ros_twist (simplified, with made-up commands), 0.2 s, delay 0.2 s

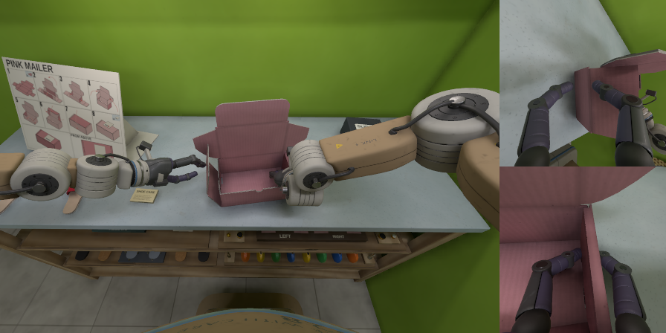R 502 -112 15, 74 -1 -67, 3 -100 4, 3, tips 0 -7 142, 0 12 145. L 460 153 79, 54 -62 -57, 9 -64 77, 30, tips 0 23 146, 0 -23 147. Base. Head 0 50. Camera 98 2 527, 64 0 -77, 0 -100 0

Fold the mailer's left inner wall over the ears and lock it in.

right_twist: {linear: {x: 0.000, y: 0.000, z: 0.000}, angular: {x: 0.00, y: 0.00, z: 0.00}}
right_gripper: {position: 0.000}
right_thumb: {thumb_x: 0.000, thumb_y: 0.000, thumb_z: 0.000}
right_index: {index_x: 0.000, index_y: 0.000, index_z: 0.000}
left_twist: {linear: {x: 0.014, y: -0.091, z: 0.004}, angular: {x: 0.50, y: -0.08, z: 0.18}}
left_gripper: {position: 0.030}
left_thumb: {thumb_x: 0.000, thumb_y: 0.000, thumb_z: 0.000}
left_index: {index_x: 0.000, index_y: 0.000, index_z: 0.000}
cmd_vel: {linear: {x: 0.000, y: 0.000}, angular: {z: 0.00}}
head: {pan: 0.00, tilt: 0.00}
